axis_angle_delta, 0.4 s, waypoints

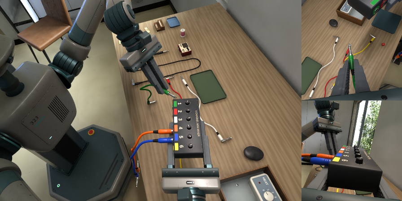R 695 38 1079, -34 94 0, 94 34 3, 70. L 568 172 1043, 46 -14 -88, -31 -95 -1, 11. Camera 777 -232 1601, -33 50 -80, 91 38 -14

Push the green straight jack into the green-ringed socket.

right position: 0.0 0.0 0.1; rotation: 0.02 0.99 -0.13 0.3; gripper: 6.0
left position: -1.6 -2.8 9.3; rotation: 0.01 0.00 1.00 18.8; gripper: 0.0
